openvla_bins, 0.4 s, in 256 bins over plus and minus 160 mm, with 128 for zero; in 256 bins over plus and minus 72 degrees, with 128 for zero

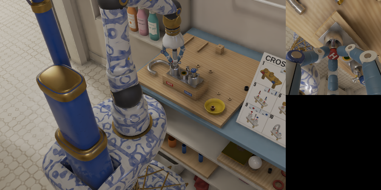R 136 -148 1423, 11 70 70, 89 25 -39, 14, tips 0 -15 145, 13 8 145, -12 6 145. Base. Camera 1799, -10 -71 -70

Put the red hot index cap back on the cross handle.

127 122 122 128 128 128 38 128 128 128 128 128 128 128 128 128 128 128 128
